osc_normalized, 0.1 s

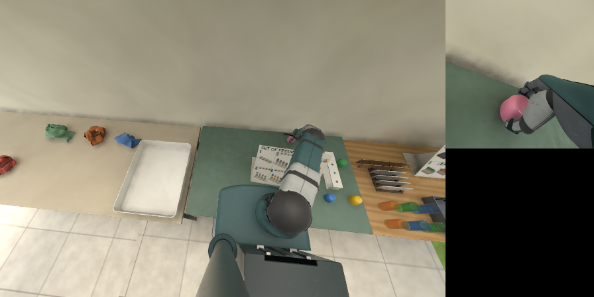R 666 -311 34, 0 0 -100, 88 -47 0, 46, tips 15 16 124, 24 77 125, 7 77 125. Base. Camera 4 178 1037, 46 4 -88, 9 -100 0

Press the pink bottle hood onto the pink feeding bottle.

[-0.010, 0.113, 0.106, 0.000, 0.011, 0.043, 0.35, 0.000, 0.000, 0.000, 0.000, 0.000, 0.000, 0.000, 0.000, 0.000, 0.000, 0.000, 0.000]
